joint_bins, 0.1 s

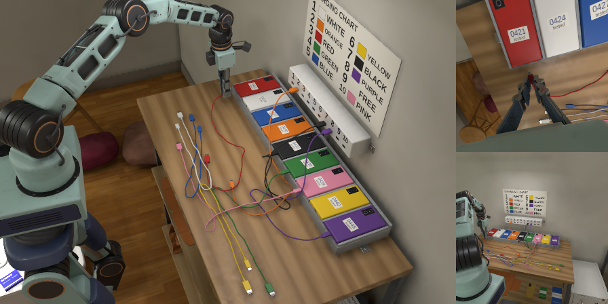R joints -44 68 -17 53 17 59 23, 586 392 61, 6 0 -100, 9 -100 0, 11. Torso joints 436. Base. Camera 240 -873 1087, 19 68 -71, 96 -28 -1

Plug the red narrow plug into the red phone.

128 128 128 128 128 128 128 0 128 128 128 128
